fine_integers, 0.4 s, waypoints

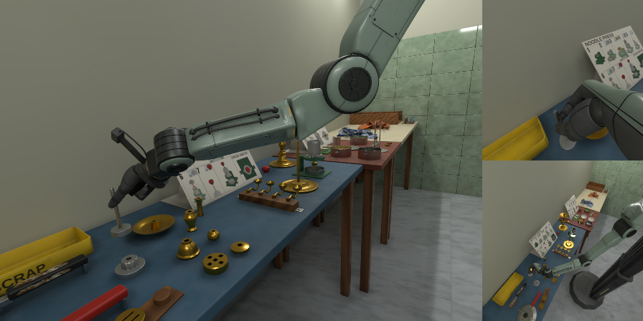R 657 450 140, 52 55 -65, 73 -69 0, 0, tips 19 44 149, 21 69 151, 8 53 78, -14 50 69. Base. Camera 10 646 357, 69 -69 -23, -72 -69 -8
65659,44961,13972,-23737,-10218,-10996,0,1911,4435,14897,2149,6877,15056,830,5341,7814,-1350,5048,6919,0,0,0

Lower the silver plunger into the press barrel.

64415,31652,21902,-25006,-8220,-11687,31,2040,5144,14697,2254,6154,14843,827,5344,7831,-1349,5071,6906,1,-1,0
